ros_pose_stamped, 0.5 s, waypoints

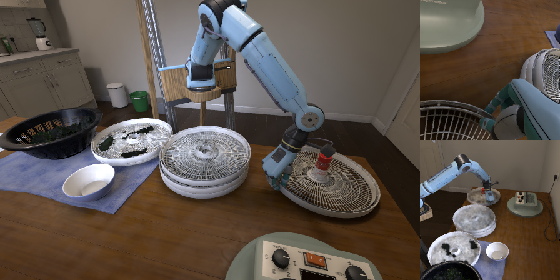R 852 -117 31, 5 26 -96, -17 -95 -26, 0, tips 16 36 123, 16 56 124, 7 45 63, -10 42 56, -21 41 51. Camera 1125 -534 500, -73 42 -54, 51 86 -2
pose: {position: {x: 0.8521, y: -0.1172, z: 0.0305}, orientation: {x: -0.987, y: 0.087, z: -0.014, w: 0.132}}
gripper: {position: 0.0000}
thumb: {thumb_x: 0.0160, thumb_y: 0.0364, thumb_z: 0.1232}
index: {index_x: 0.0163, index_y: 0.0558, index_z: 0.1238}
middle: {middle_x: 0.0066, middle_y: 0.0452, middle_z: 0.0627}
ring: {ring_x: -0.0098, ring_y: 0.0419, ring_z: 0.0564}
little: {little_x: -0.0215, little_y: 0.0409, little_z: 0.0510}

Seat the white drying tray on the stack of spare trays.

pose: {position: {x: 0.8515, y: -0.1188, z: 0.1032}, orientation: {x: -0.974, y: 0.082, z: -0.017, w: 0.210}}
thumb: {thumb_x: 0.0206, thumb_y: 0.0748, thumb_z: 0.1006}
index: {index_x: 0.0244, index_y: 0.0203, index_z: 0.1015}
middle: {middle_x: 0.0066, middle_y: 0.0452, middle_z: 0.0625}
ring: {ring_x: -0.0098, ring_y: 0.0429, ring_z: 0.0554}
little: {little_x: -0.0215, little_y: 0.0419, little_z: 0.0510}
